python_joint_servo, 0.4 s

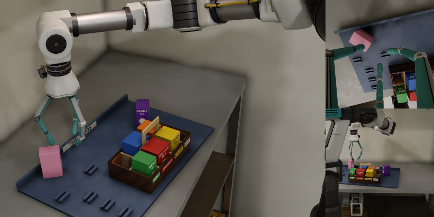R joints 61 47 -58 67 -111 92 2, 609 -346 121, -2 1 -100, -98 -22 2, 55, tips 0 -49 199, 23 13 199, -23 13 200. Torso joints 454. Base. Camera 445 659 869, -7 -83 -55, -100 9 0
arm.servo_j([1.062, 0.824, -1.005, 1.175, -1.944, 1.606, 0.027])
arm.gripper.move(0.055)
arm.move_thumb(0.000, -0.049, 0.199)
arm.move_index(0.023, 0.013, 0.199)
arm.move_middle(-0.023, 0.013, 0.200)
torso.move(0.454)
base.move(0.000, 0.000, 0.000)

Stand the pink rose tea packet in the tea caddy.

arm.servo_j([1.097, 0.739, -1.010, 1.050, -1.987, 1.584, 0.094])
